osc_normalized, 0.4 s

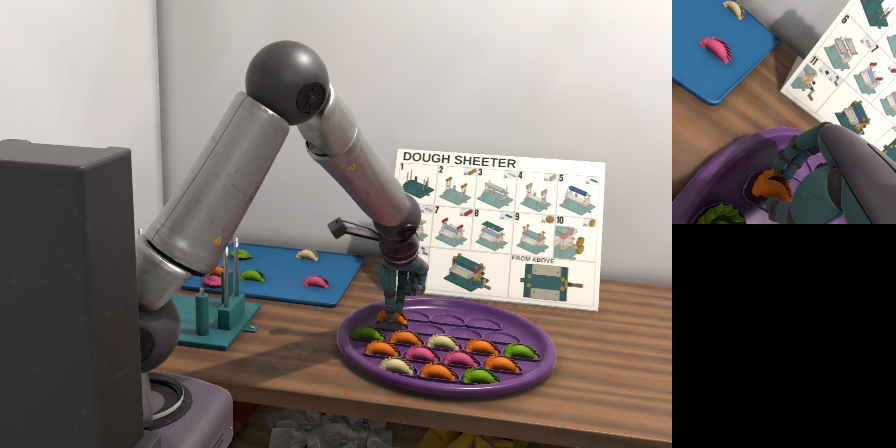R 519 -261 33, 0 0 -100, 100 -3 0, 26, tips 14 24 124, 24 65 126, 7 64 125, -10 41 61, -21 40 55. Base. Camera -701 -413 547, 94 20 -28, 22 -98 3

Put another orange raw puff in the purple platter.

[0.001, 0.009, -0.025, 0.000, 0.000, 0.000, 0.78, 0.000, 0.000, 0.000, 0.000, 0.000, 0.000, 0.000, 0.000, 0.000, 0.000, 0.000, 0.000, 0.000, 0.000, 0.000, 0.000, 0.000, 0.000]
